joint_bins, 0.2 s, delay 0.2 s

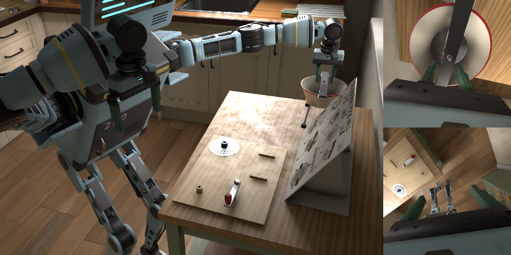R joints 160 39 -89 105 -52 105 -108, 397 -170 389, 0 0 -100, 0 -100 0, 110. L joints 129 63 -92 31 88 -96 -99, 491 722 169, 1 -1 -100, -92 -39 -1, 46. Torso joints 369. Base. Camera 1018 -642 853, -57 61 -55, 75 67 -4

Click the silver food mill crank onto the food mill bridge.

128 128 128 128 128 128 128 255 147 141 112 174 137 121 160 97 128 128 128 128
